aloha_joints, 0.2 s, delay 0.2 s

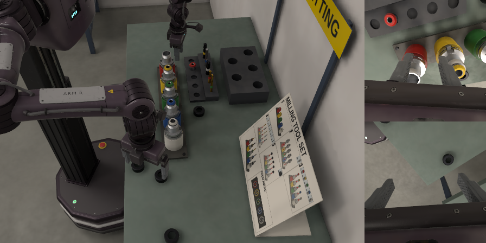R joints 97 67 -107 100 -79 1 45, 453 -359 311, -1 0 -100, 98 -20 -1, 110. L joints 87 63 -123 110 -56 -14 -45, 371 295 178, 0 0 -100, 2 -100 0, 47. Torso joints 920. Base. Camera 696 -850 1174, -17 61 -78, 97 25 -1
[1.511, 1.099, -2.150, 1.928, -0.972, -0.237, -0.790, 0.42, 1.694, 1.166, -1.876, 1.753, -1.379, 0.015, 0.784, 1.00, 0.920, 0.000, 0.000, 0.000]

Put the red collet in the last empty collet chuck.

[1.495, 1.158, -2.149, 1.700, -0.928, -0.106, -1.096, 0.42, 1.695, 1.166, -1.876, 1.754, -1.380, 0.015, 0.784, 1.00, 0.920, 0.000, 0.000, 0.000]
